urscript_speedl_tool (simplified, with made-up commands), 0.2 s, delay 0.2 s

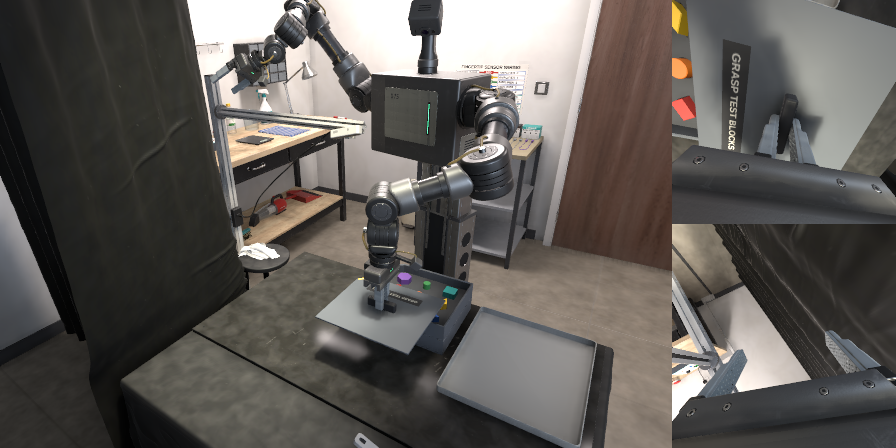R -380 157 1454, -86 50 7, -31 -41 -86, 110. L 94 652 884, -1 100 -1, -55 -1 -83, 16. Base. Camera 815, -2 43 90, 100 4 0

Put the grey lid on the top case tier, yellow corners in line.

right: speedl(in_tool([0.000, 0.000, 0.000, 0.00, 0.00, 0.00]), a=5)
right: rq_move(0)
left: speedl(in_tool([0.026, -0.226, 0.000, 0.00, 0.00, 0.00]), a=5)
left: rq_move(255)
set_base([0.000, 0.000, 0.00])
